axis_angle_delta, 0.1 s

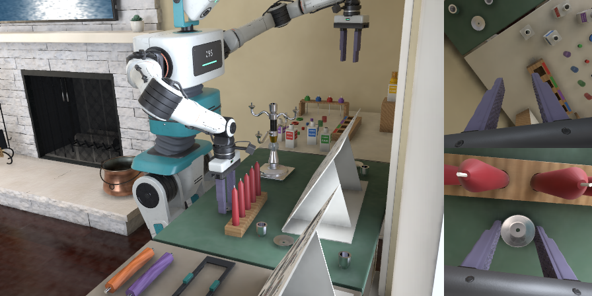R 294 -202 795, 0 0 -100, 0 -100 0, 55. L 519 481 1159, 0 0 -100, -92 39 0, 46. Base. Camera 857 -1291 1426, -44 83 -34, 89 45 -5

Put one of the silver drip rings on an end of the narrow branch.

right position: 0.0 0.1 1.6; gripper: 4.7
base: 0.0 0.0 0.0
